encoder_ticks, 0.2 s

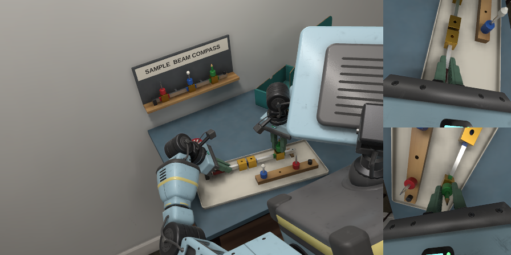R joints 123 21 -93 80 -88 88 -56, 583 -96 58, 0 0 -100, 91 42 0, 21. L joints 89 19 -39 65 -95 91 -69, 617 90 25, -11 -68 -73, -98 17 -1, 7. Torso joints 336. Base. Camera -177 389 898, 76 -20 -62, -38 -91 -17
3452,2285,993,2955,1041,3050,1412,21,3061,2260,1601,2789,970,3083,1267,7,336,0,0,2048

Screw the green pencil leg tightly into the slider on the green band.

3450,2284,995,2954,1039,3053,1719,18,3062,2260,1601,2789,970,3084,1267,0,336,0,0,2048
